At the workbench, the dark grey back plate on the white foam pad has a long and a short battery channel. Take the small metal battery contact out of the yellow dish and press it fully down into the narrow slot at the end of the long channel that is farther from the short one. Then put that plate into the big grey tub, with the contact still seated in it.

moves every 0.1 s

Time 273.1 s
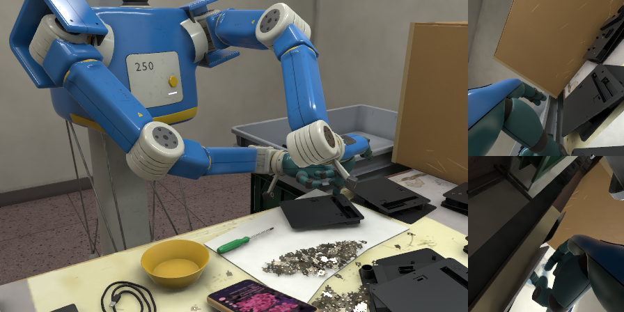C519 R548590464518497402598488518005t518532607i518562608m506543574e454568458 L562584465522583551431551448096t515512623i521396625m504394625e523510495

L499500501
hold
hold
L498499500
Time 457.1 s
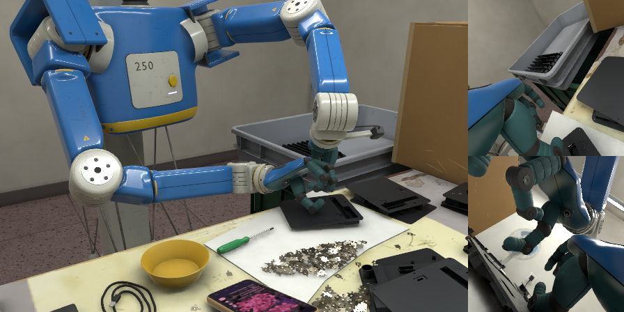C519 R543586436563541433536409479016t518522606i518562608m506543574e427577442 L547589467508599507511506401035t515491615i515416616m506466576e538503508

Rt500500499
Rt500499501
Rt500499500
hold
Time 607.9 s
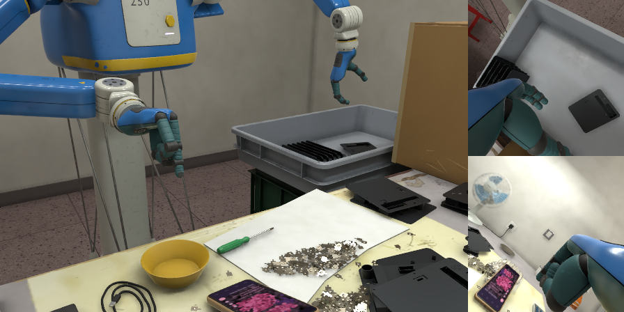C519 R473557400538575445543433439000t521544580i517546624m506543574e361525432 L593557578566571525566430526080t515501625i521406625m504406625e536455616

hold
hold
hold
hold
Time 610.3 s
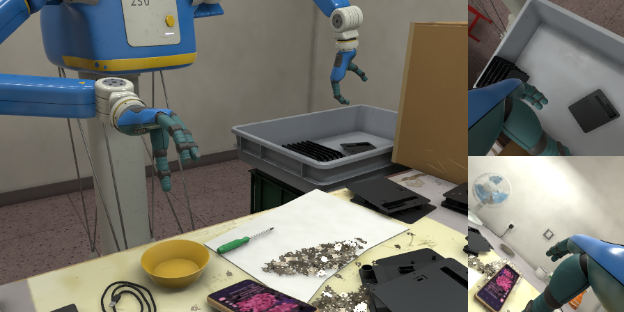C519 R473557400538575445543433439096t515488623i521606624m504606625e361525432 L593558578566571525566430526080t515501625i521406625m504406625e536455616

hold
hold
hold
hold
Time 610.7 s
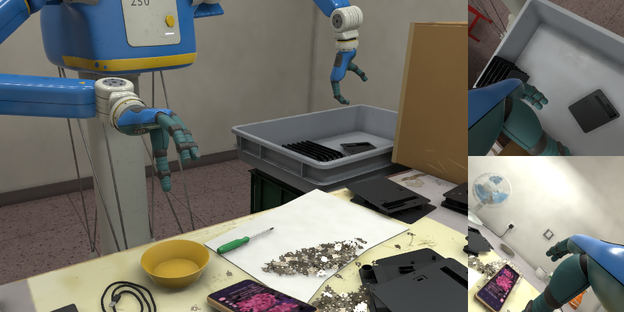C519 R473557400538575445543433439096t515488623i521606624m504606625e361525432 L593558578566571525566430526080t515501625i521406625m504406625e536455616

hold
hold
hold
hold
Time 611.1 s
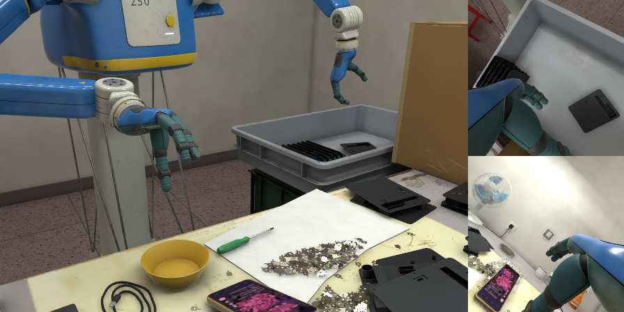C519 R473557400538575445543433439096t515488623i521606624m504606625e361525432 L593558578566571525566430526080t515501625i521406625m504406625e536455616

hold
hold
hold
hold
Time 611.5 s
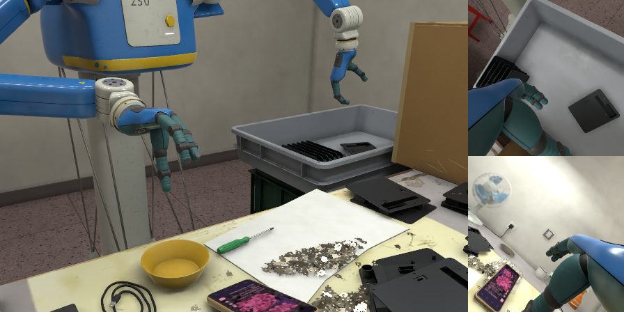C519 R473557400538575445543433439096t515488623i521606624m504606625e361525432 L593558578566571525566430526080t515501625i521406625m504406625e536455616

hold
hold
hold
hold
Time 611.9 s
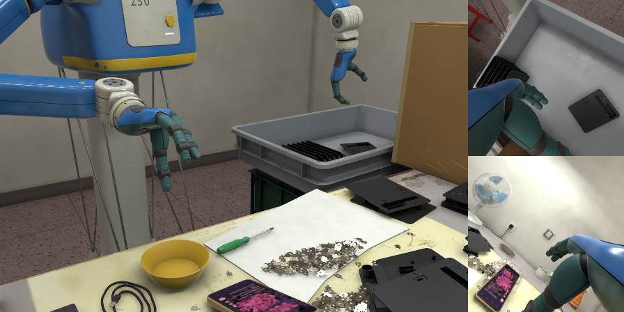C519 R473557400538575445543433439096t515488623i521606624m504606625e361525432 L593558578566571525566430526080t515501625i521406625m504406625e536455616

done
